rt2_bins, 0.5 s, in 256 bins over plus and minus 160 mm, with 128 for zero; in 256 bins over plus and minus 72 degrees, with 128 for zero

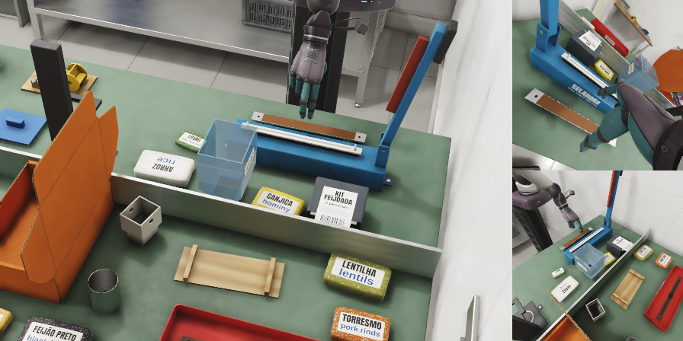R 475 -70 930, 0 0 -100, 97 -26 0, 96, tips 16 -12 123, 24 104 125, 7 106 125, -10 40 66, -21 39 60. Base. Camera 1840 -242 2055, -70 2 -71, 0 100 4

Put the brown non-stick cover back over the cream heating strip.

0 128 129 112 128 128 128 112 128 144 129 128 113 129 128 112 128 128 128 128 128 128 128 128 128 128
